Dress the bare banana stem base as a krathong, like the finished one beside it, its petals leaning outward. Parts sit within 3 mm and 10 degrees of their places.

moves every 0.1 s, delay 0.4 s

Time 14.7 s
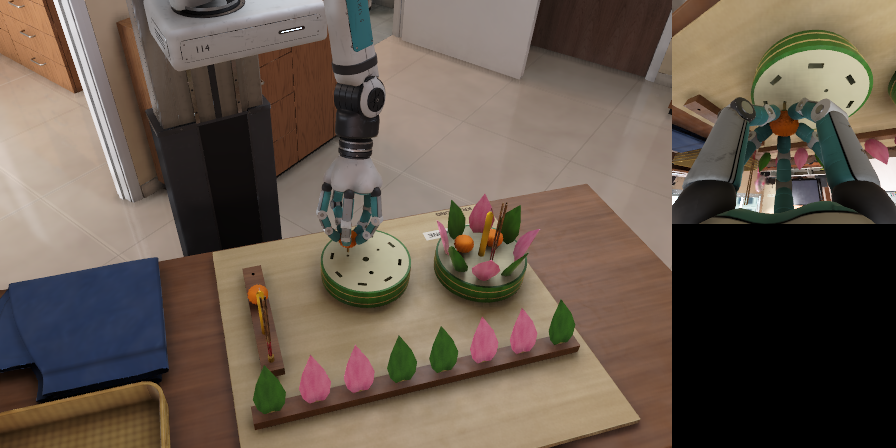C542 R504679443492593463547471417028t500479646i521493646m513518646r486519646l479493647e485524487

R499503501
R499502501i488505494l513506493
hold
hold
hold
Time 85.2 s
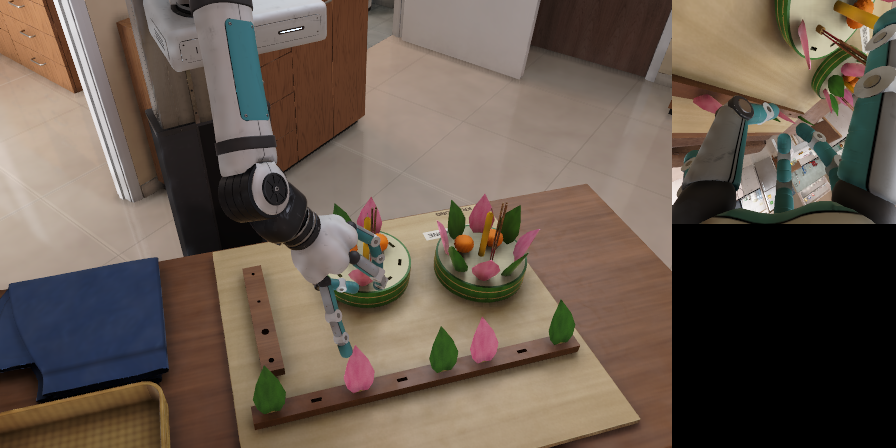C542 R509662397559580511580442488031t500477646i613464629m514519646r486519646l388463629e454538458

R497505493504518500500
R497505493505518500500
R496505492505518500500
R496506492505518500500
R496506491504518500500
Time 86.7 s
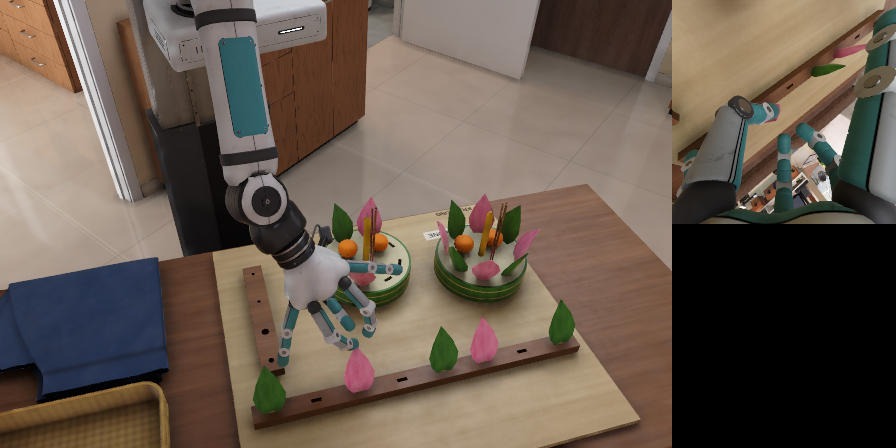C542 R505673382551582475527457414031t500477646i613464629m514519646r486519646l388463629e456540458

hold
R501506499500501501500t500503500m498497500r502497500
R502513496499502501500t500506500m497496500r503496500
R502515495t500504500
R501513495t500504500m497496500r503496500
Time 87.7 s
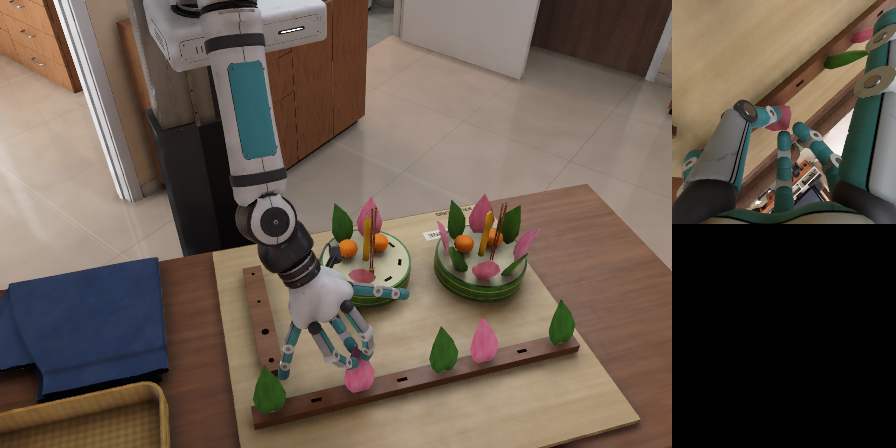C542 R505681379549583473524457413019t500483646i613464629m510514647r490514647l388463629e458547455

Rt500502499i499500501m498497499r502497499l501500501
Rt500504500i498500502l503501502
Rt500504500i497501503m498498500r502498500l503501503
Rt500504500m498498500r502498500
Rt500504500r502498500
Rm498498499
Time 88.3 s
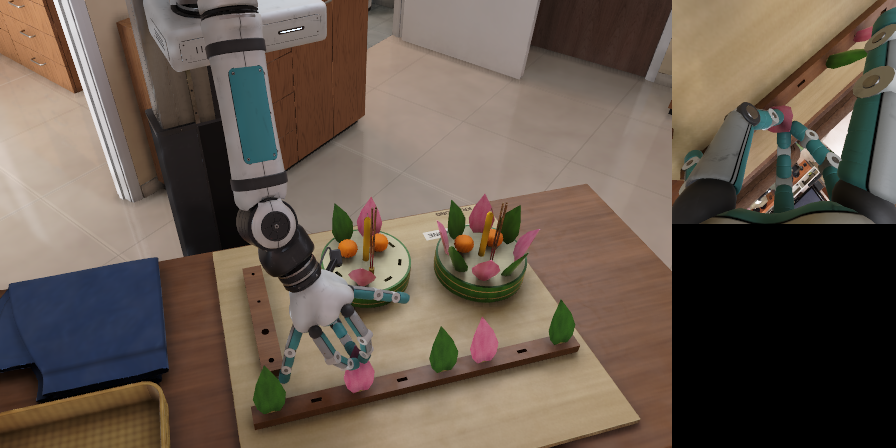C542 R505682379549583473524457413008t500488645i611464631m507510645r493509645l390464631e458548455

Rt500504499m497497499r502497499
Rt500505499
hold
Rr503497498
Rt500505499
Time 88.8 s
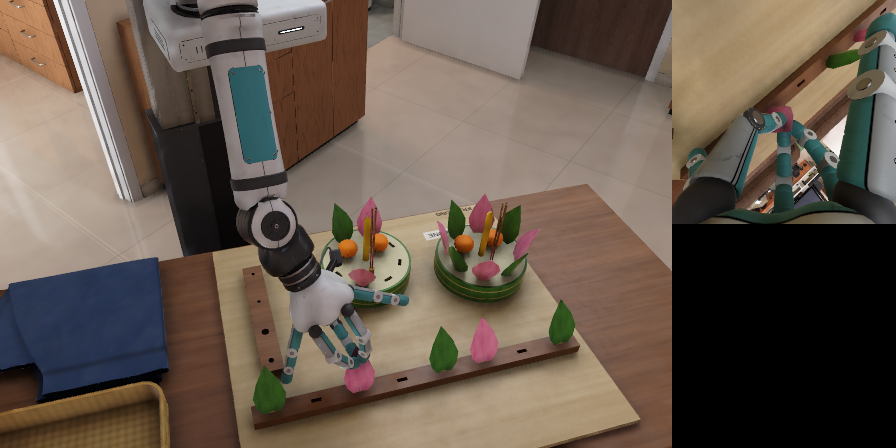C542 R505681379549583473524457413005t500491646i609464632m507509646r493509646l390464632e458548455

Rt500505498
Rt500506498r502496498
hold
hold
R500494501
R500486501
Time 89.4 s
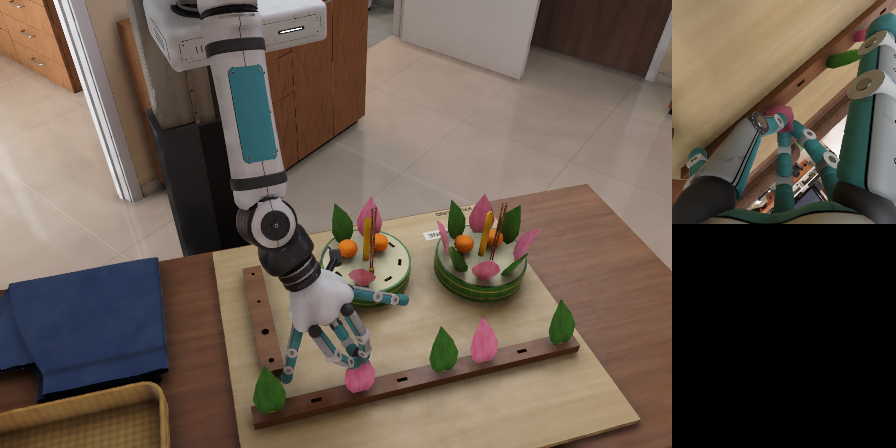C542 R505681379549583473524457413005t500493647i609464632m507510647r493510647l390464632e458548455

R499477500
R499473501
R499482501
R499494501
hold
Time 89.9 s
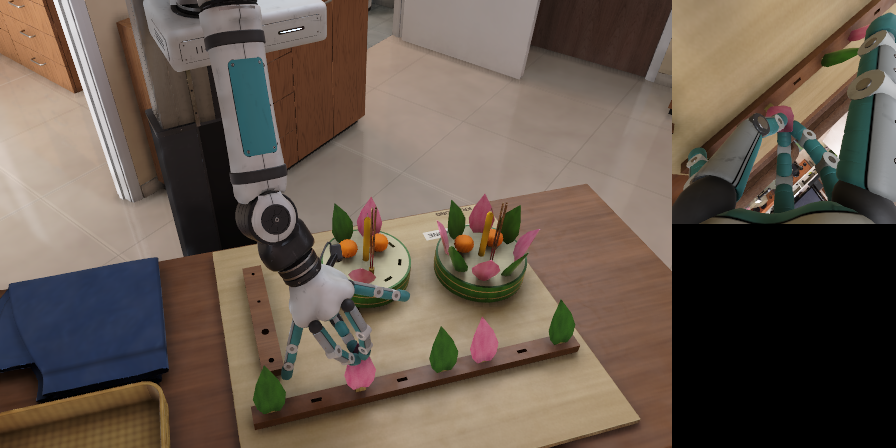C542 R506676379549583472524457413005t500493647i609464632m507510648r493510647l390464632e457544456

hold
R496497507500496500500
R492494514500491500500
R489492521501487500500
R487491525501484500500
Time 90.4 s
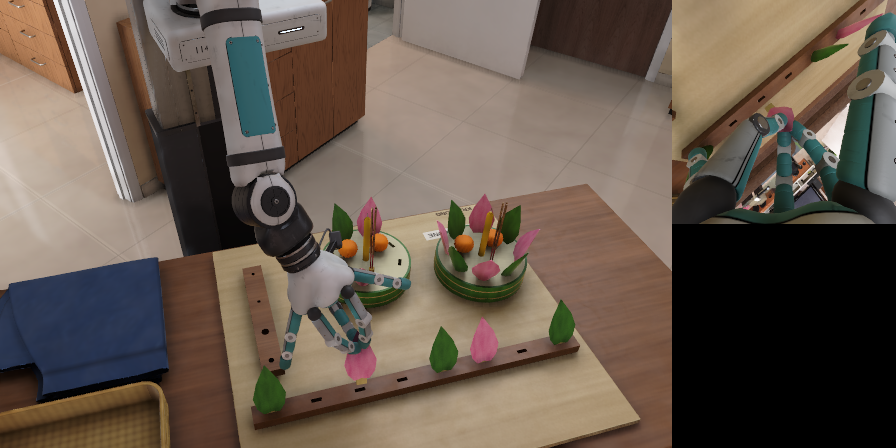C542 R505672379549583473524457413005t500493647i609464632m507510648r493510647l390464632e457540458

R487490527500483501500
R488491530501483501500
R488491531501482501500
R488492531501482501500
R489492531501482500500
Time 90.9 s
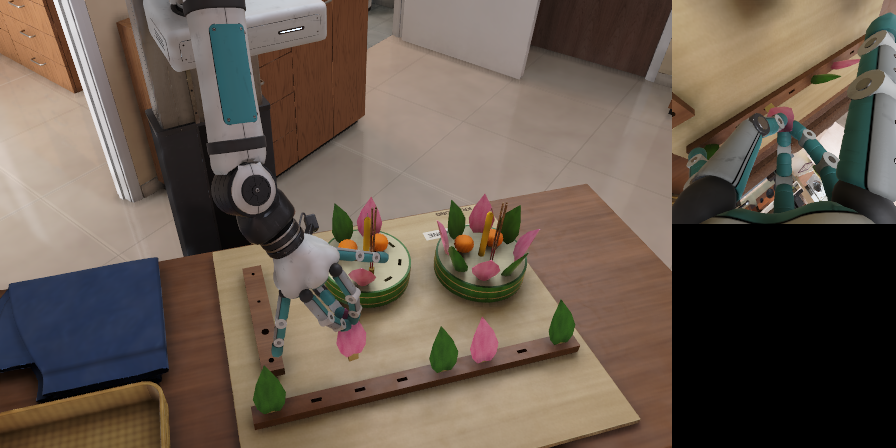C542 R500668390553583486545458422005t500493647i609464632m507510648r493510647l390464632e452535460

R490492531501482500500
R491494533501482500500
R491495533501482501500
R492498533501482501500
R493499532501482500500
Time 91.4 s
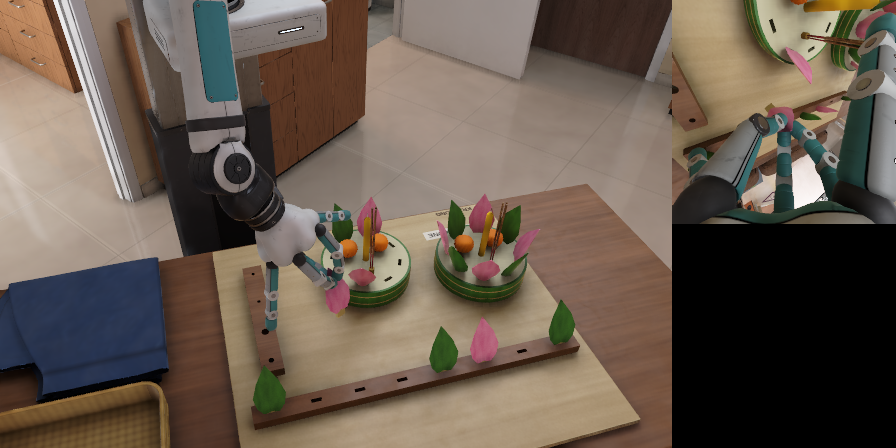C542 R493663409554584507571459443005t500493647i609464632m507510648r493510647l390464632e448528463

R494502532501482500500
R495504531500483501500
R497505530500483501500
R499506528500483501500
R501507524500485501500
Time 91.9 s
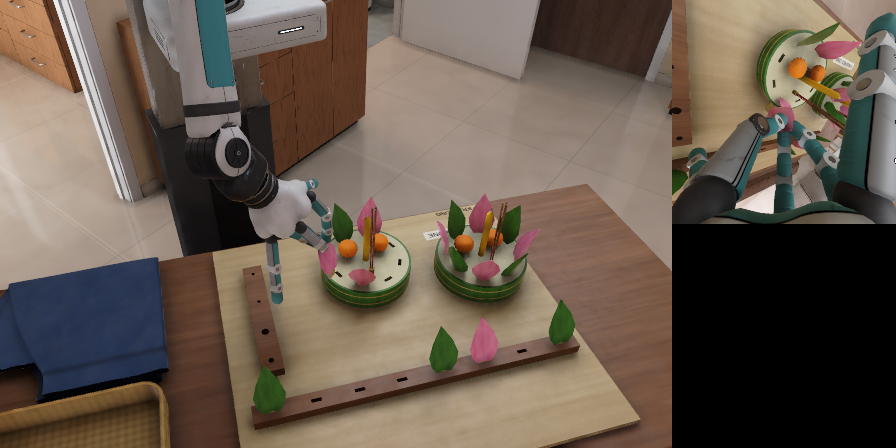C542 R490663425548584524586460467005t500493647i609464632m507510648r493510647l390464632e448525466

R503506518500489500500
R502504511500494500500
R500501505500497500500
R499500502
hold
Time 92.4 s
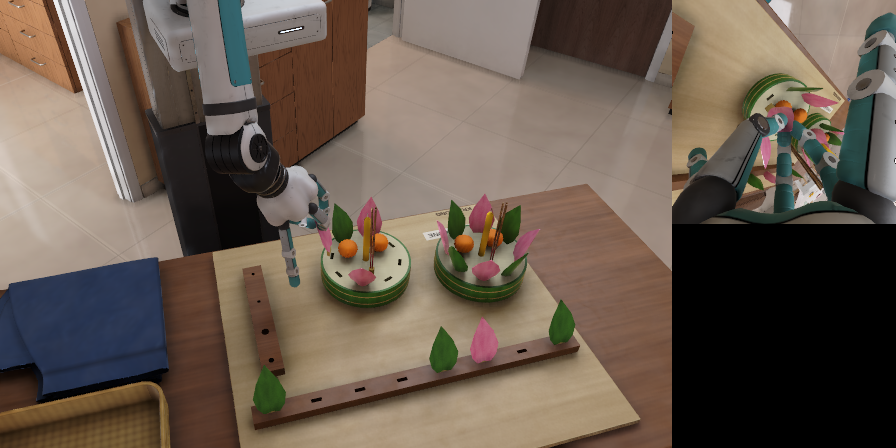C542 R489667439539585536592461493005t500493647i609464632m507510648r493510647l390464632e452525466

hold
hold
R499504501501501500500
R499509501501502501500
R500509501
R501506500
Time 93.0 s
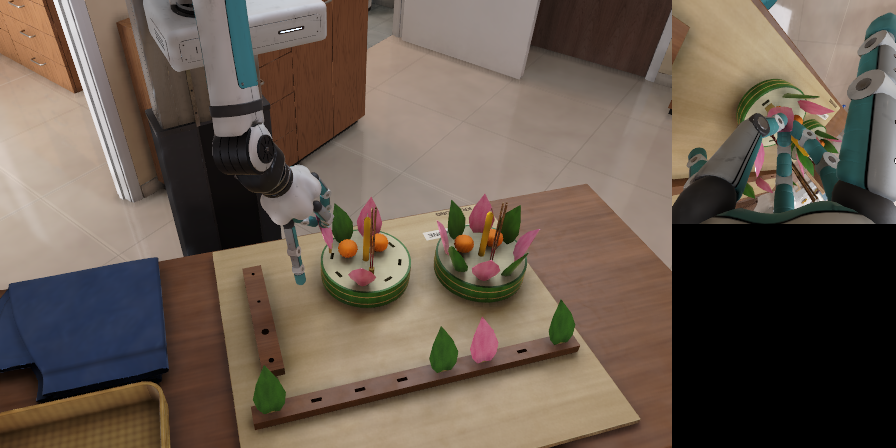C542 R490668441538585537592461495005t500493647i609464632m507510648r493510647l390464632e453526466

R501505501
R500504501
R500505500
R500505500
R500505501
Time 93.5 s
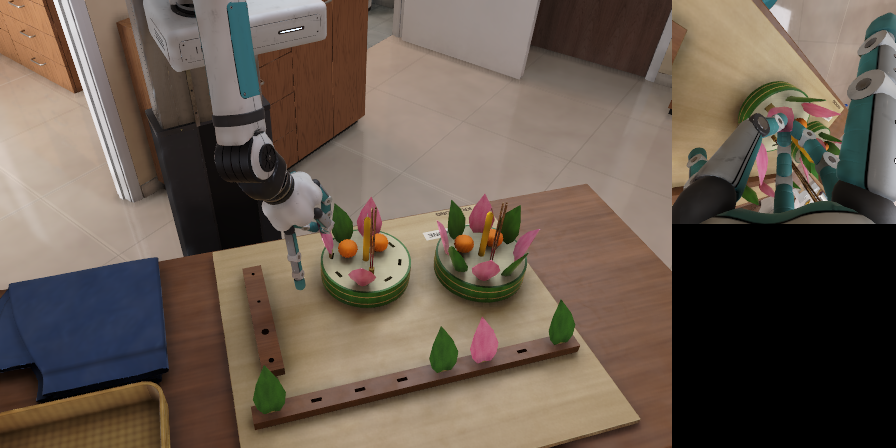C542 R490672441538585537592462493005t500493647i609464632m507510648r493510647l390464632e454529464

R499504501
R499502501
hold
hold
Rt500500499m499498499r501498499
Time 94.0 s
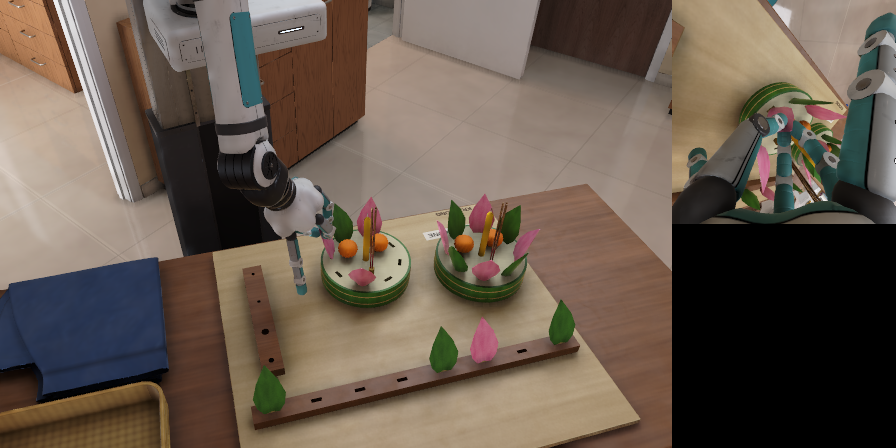C542 R490675441538585537592462493005t500493647i609464632m507510648r493510647l390464632e454531463

R499498500t500501500m500499500r501500500
Rt500499500m500501500r500501500
Rm501501500r499501500
Rt500499500m501501500r499501500
Rt500499500m501501500r499501500
R498496501t500495500m503504500r497504500
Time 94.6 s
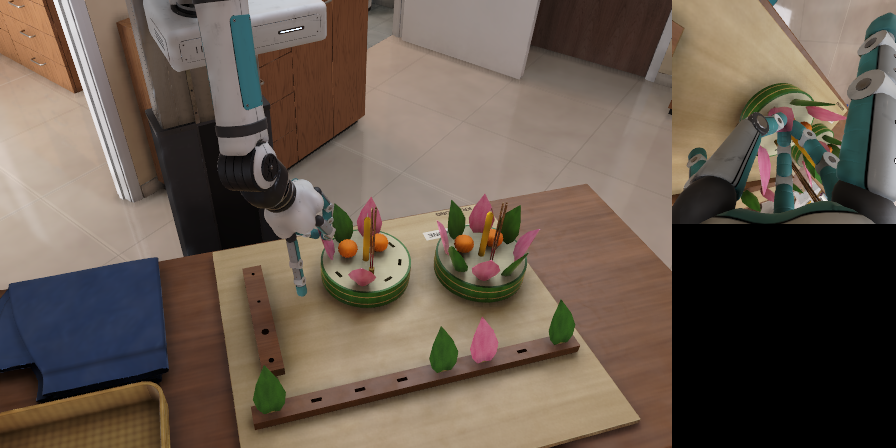C542 R490675441538585537592462493006t500492648i609464632m507511648r493510648l390464632e454531463

R496492502t500490499i502500498m504506499r495506499l498500498
R493484502t500487500i503499498m506508499r494508499l498499498
R491476501500501500500t500489499i503499497m505507499r494507499l497499497
R495470493499506500500m503504500r497504500
R503468484500511500500m501501500r499501500
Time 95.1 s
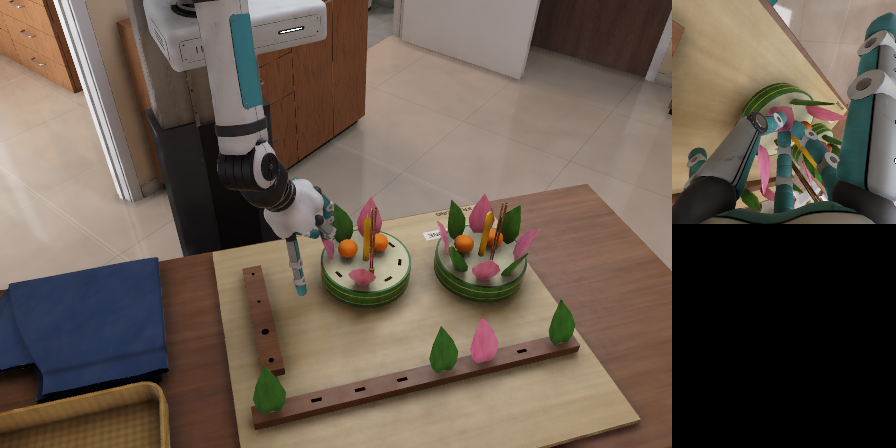C542 R490674441538585537592462493012t500489648i609464632m509513648r491513647l390464632e454530464

R513475476500515500500
R520484472500518500500
R526489470500519500500
R529491470500519500500
R530495472500519500500
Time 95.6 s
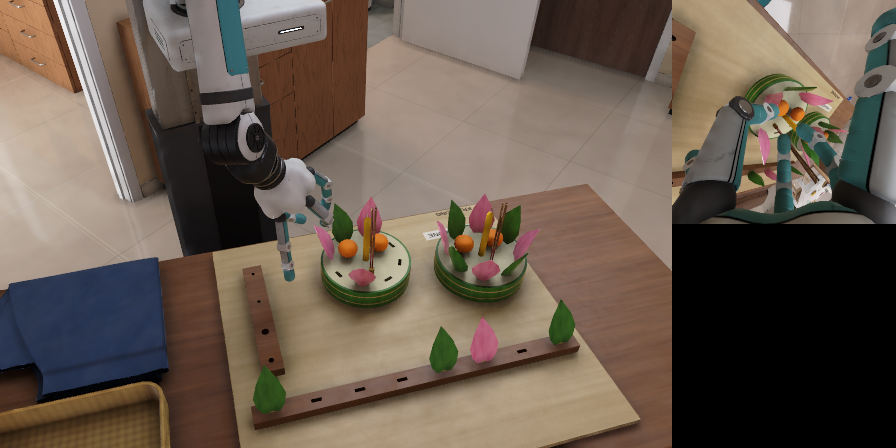C542 R491659434543585530590462479032t500477646i612463629m514520647r486520646l387463629e450521470

R530498473500519500500
R530501474500519500500
R530503475500519500500
R530505475500519499500
R530507474499519499500
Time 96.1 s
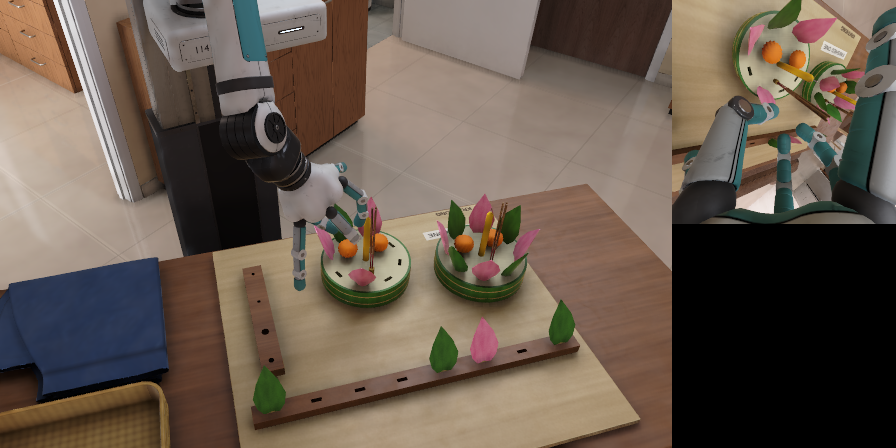C542 R507656418550586514577463448032t500476646i612463629m514519647r486519646l387463629e456523470

R529510474499519499500
R529514474498519498500
R527520476497518498500
R524525480497517498500
R519525484497516498500
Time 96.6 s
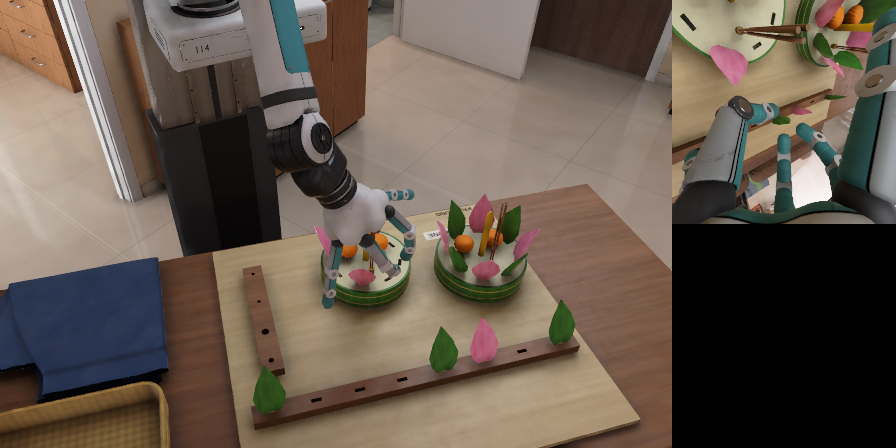C542 R523659404552586497557464426032t500476646i612463629m514519647r486519646l387463629e464530467

R514523489497513498500
R507514494498507499500
R502505498
R498500499499501500500
R498499500
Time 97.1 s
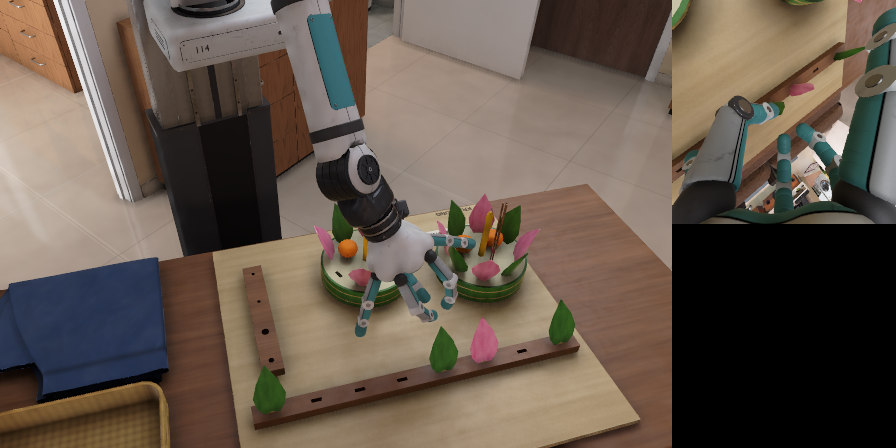C542 R537671392550583478529459413032t500476646i612463629m514519647r486519646l387463629e474542464

hold
hold
R500506498t500501500m499499500r501499500
R501514496499501500500t500505500m497496500r503496500
R501516495r505494500
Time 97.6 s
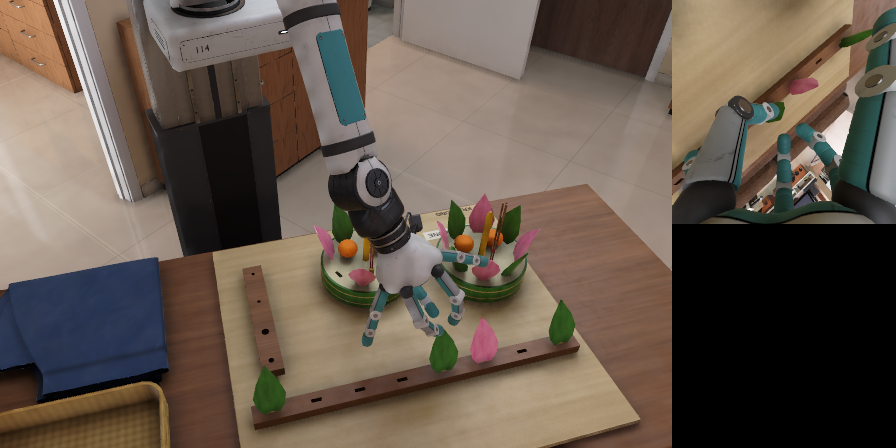C542 R538674391550583474525458413032t500476646i612463629m514519647r486519646l387463629e475543464

R501512495t500505500m497496500r503496500
R500507496t500505500m497496500r503496500
R499504498t500504500m497496500r502496500
Rt500502499m498497499r502497499l501500501
Rt500501500m499499500r500499500l499500500
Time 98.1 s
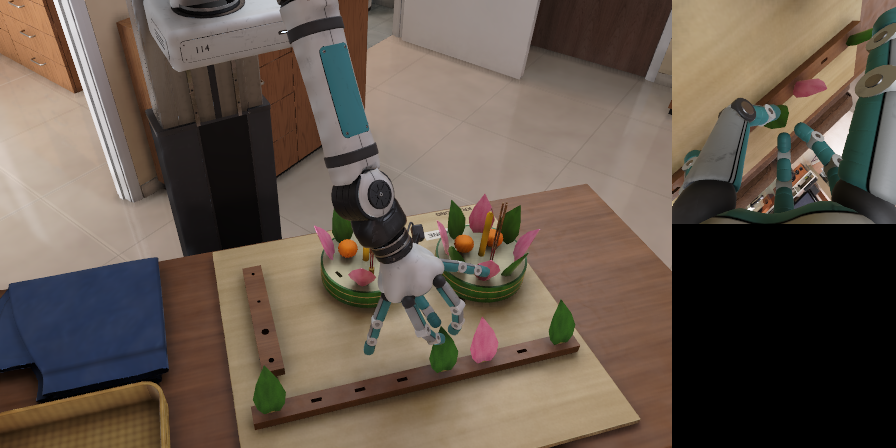C542 R539680388549583473524457413022t500481646i612463629m511516647r489515647l387463629e476549462

Rt500501499m499498499r501499499
Rt500505498i498501502m497496498r502497498l502501502
Rt500504500i501500500m499498500r502498500l501500500
Rt500504500m499498500r502498500
Rt500504500m498498500r502498500
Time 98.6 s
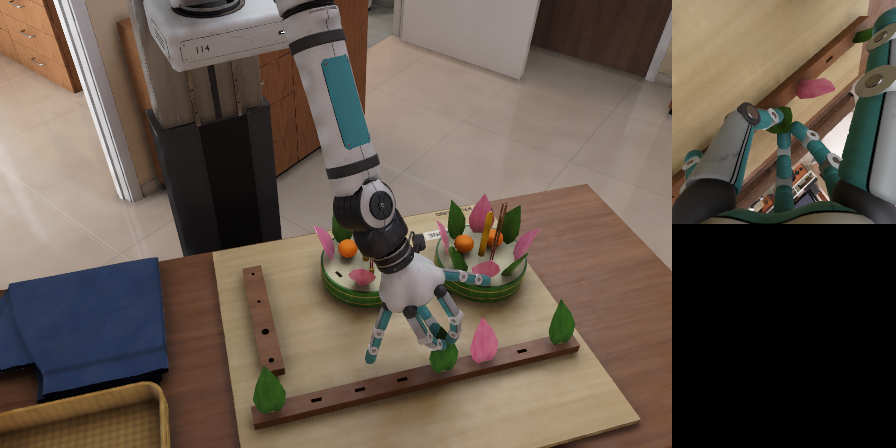C542 R540682388549583473524457413014t500485646i612463629m509513646r491512646l387463629e476551461

Rt500504500m498498500
Rt500504500m498498500r502498500
Rt500505499m498497499
Rm497496498
Rt500505499
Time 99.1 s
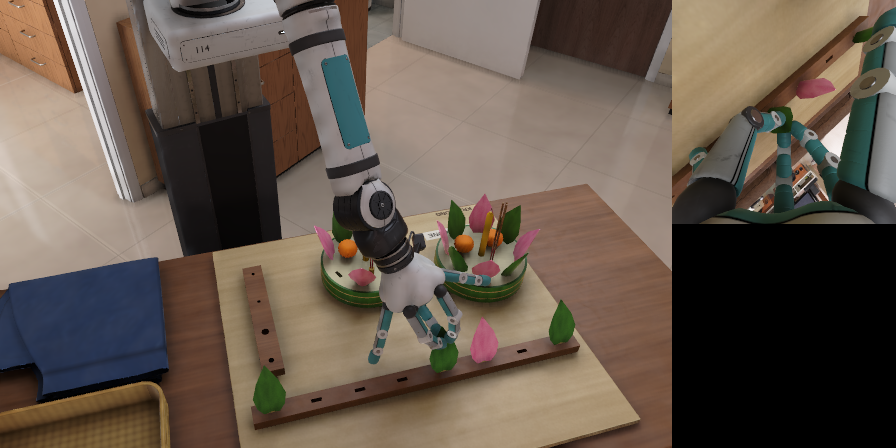C542 R540682388549583473524457413007t500490646i612464630m507510646r493510646l391465633e476551461

hold
Rt500506498
Rt500506496r501497498
hold
hold
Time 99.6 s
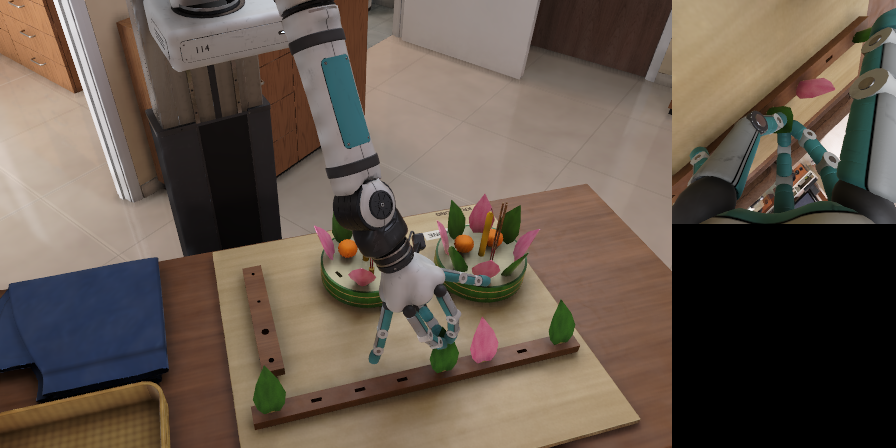C542 R539681388549583473524457413005t500492647i612464630m507510647r493510647l392465633e476551461

R499493500
R498485501
R498476501
R498474501
R499482501
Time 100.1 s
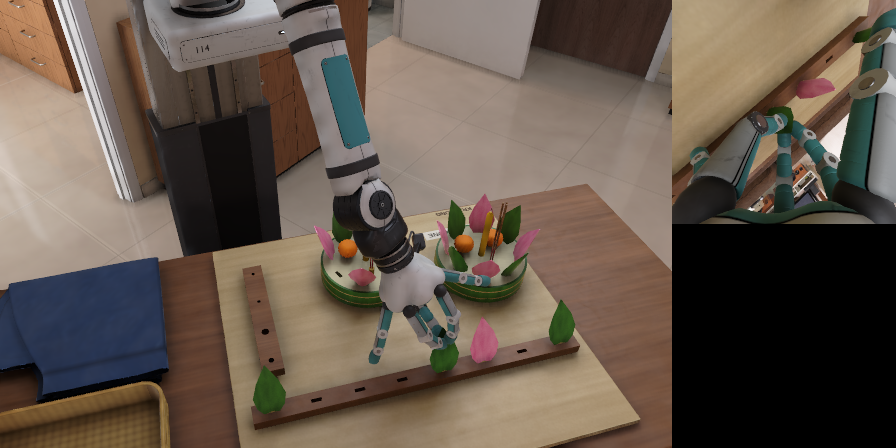C542 R540680388549583473524457413005t500493646i612464630m507510647r493511647l392465633e476550461

hold
hold
hold
R495495503500496500500
R490490507500492500500
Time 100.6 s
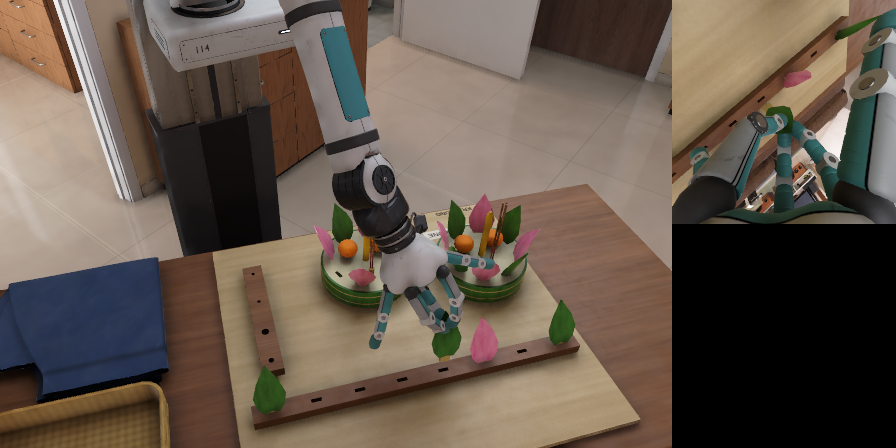C542 R539672388549583473524457413005t500493646i612464630m507510647r493511647l392465633e475543464

R486486510501487499500
R485484512501484499500
R484483512500483500500
R483483514500482500500
R483483513501481500500
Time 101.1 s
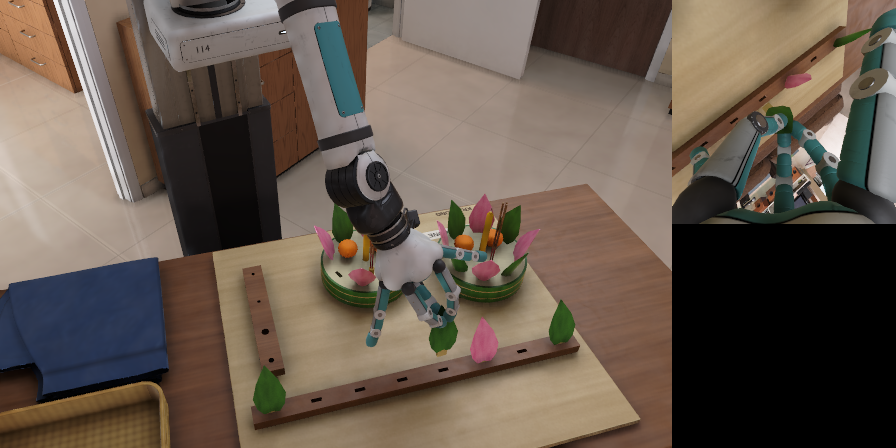C542 R536668390552583479534457416005t500493646i612464630m507510647r493511647l392465633e472540464

R483484514501481500500
R482484514501482500500
R483484514501482500500
R483484513501482500500
R483485514501482500500
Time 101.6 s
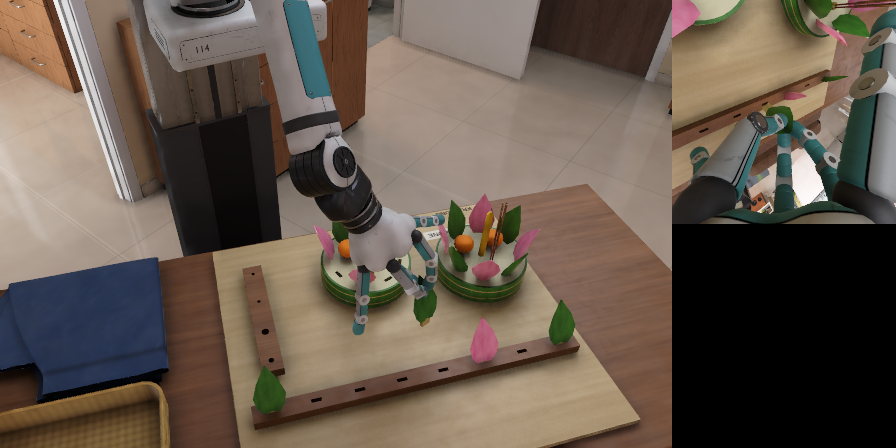C542 R528659398556583498560458433005t500493646i612464630m507510647r493511647l392465633e464534464

R482486514500482499500
R482487514500482499500
R483489515501482500500
R483490515501482500500
R483492514501481500500
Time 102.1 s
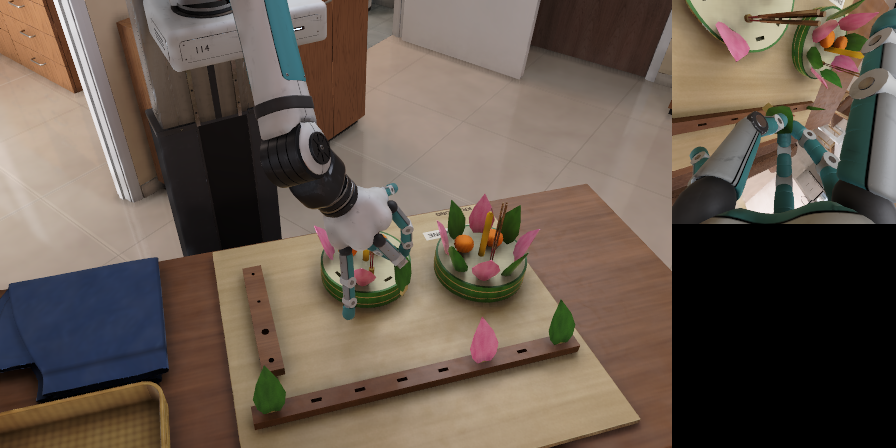C542 R518651406554582518579458457005t500493646i612464630m507510647r493511647l392465633e459530465

R483494514500481500500
R483498514500482500500
R484501514501482500500
R485505513501482500500
R486508513500482500500
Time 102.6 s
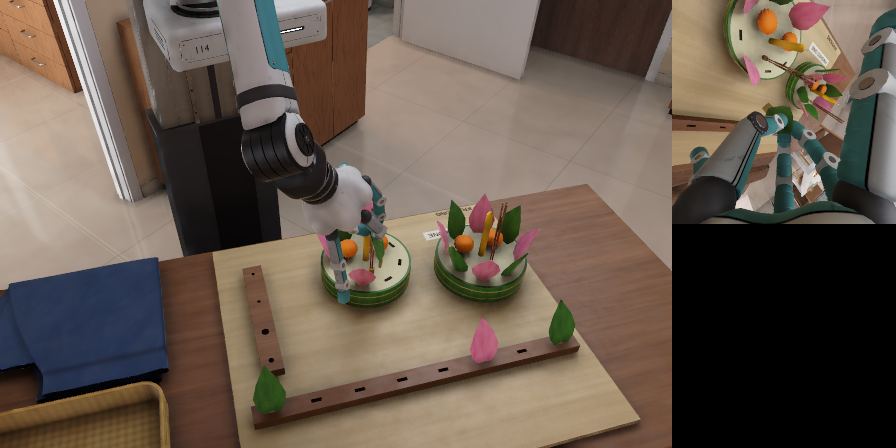C542 R509647414544582536590458486005t500493646i612464630m507510647r493511647l392465633e457529465

R487511512500482500500
R488514510500482500500
R489518509500481500500
R490521508500482500500
R492522506500482500500
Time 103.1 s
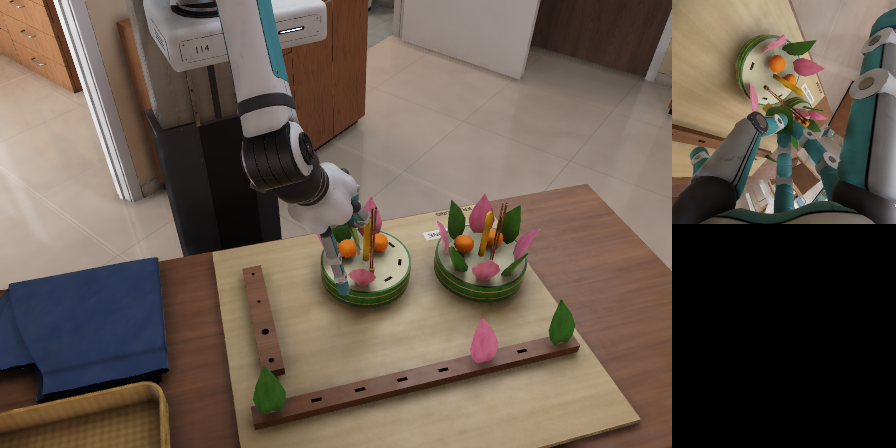C542 R500651421528582550588457520005t500493646i612464630m507510647r493511647l392465633e458532463

R493523504500483500500
R495522502499485500500
R496518501499488500500
R497510501499493500500
hold
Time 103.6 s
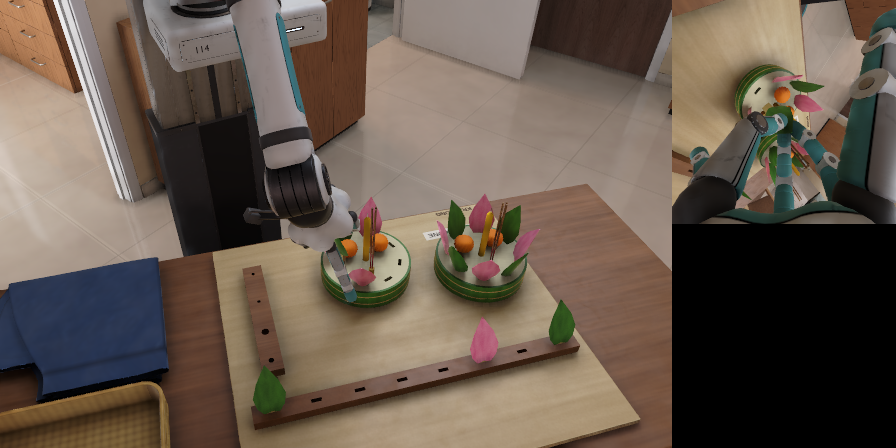C542 R495662424511581557578457546005t500493646i612464630m507510647r493511647l392465633e462542459

hold
R499499500
hold
hold
R499504501501501499500
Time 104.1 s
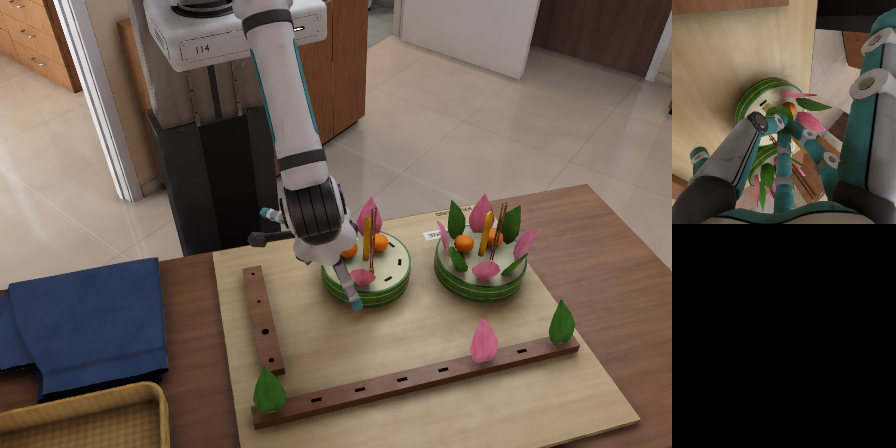C542 R494668425505582557572457555005t500493646i612464630m507510647r493511647l392465633e464546458

R499509502502501499500
R499509502
R500506501
R501504501
R500505502
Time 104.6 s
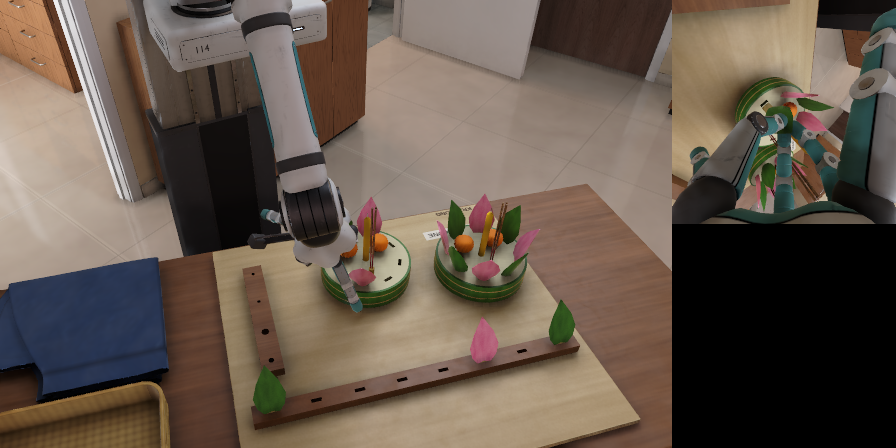C542 R494670425506581558572456554005t500493646i612464630m507510647r493511647l392465633e464548457

R500506502
R500506501
R499505501
R499503501
R499501500
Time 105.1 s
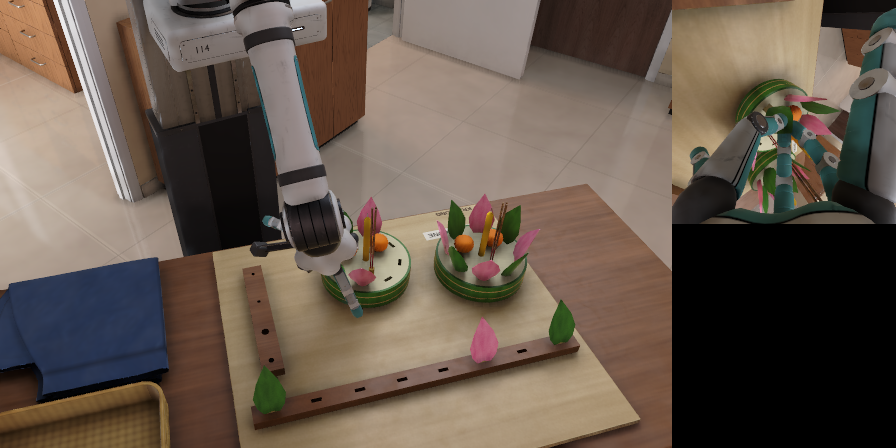C542 R495674425506581558572456554005t500493646i612464630m507510647r493511647l392465633e465551456

hold
hold
R499499501
Rt500501499m498497498r501498498l499500500
Rt500500499i501500500m499499500r500499500
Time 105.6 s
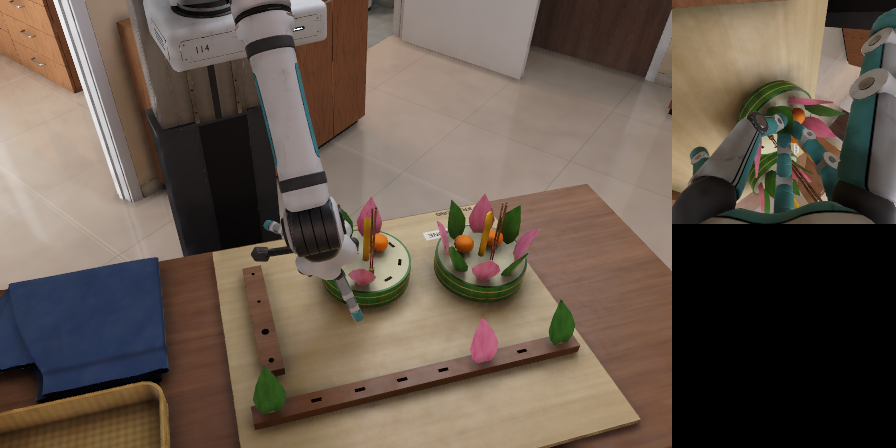C542 R495675425506581558572456554005t500493646i612464630m507510647r493511647l392465633e465552456

R499498501t500500499m500501500r500501500
Rt500500499m501501500r500501500l501500500
Rt500499500i500500501m501501500r499501500l500499500
Ri498500502m501501500r499501500
Rt500497500i498500502m502503500r498503500l499500500
R498496500t500492501i500499500m504505500r496505500l499500499
R497492499t500489500i502499498m505507499r495507499l498500498
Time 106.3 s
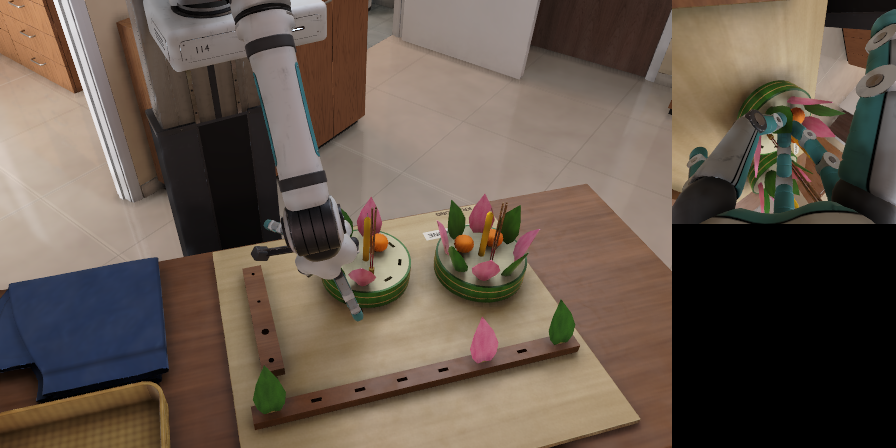C542 R495675425506581558572456554008t500491646i612464630m507511647r492512647l392465633e465552456

R494484497t500488501m506507500r494507500l496499497
R493477494500501500500t500492500m504504500r496505500
R498472491499506501500i501500499m502502500r498502500
R507470488497511502500l497499497
R516475488496515503500r501499500
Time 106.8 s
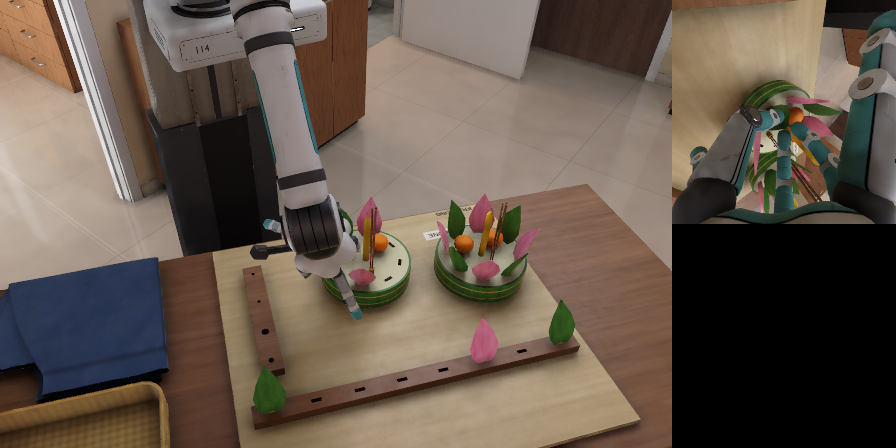C542 R494673425506581558572456554022t500483647i611463630m511516647r488516646l392465634e464549456

R522482490497517503500l499500499
R526487492497518503500
R527489492496518503500
R529489493496517502500
R530490495496517502500
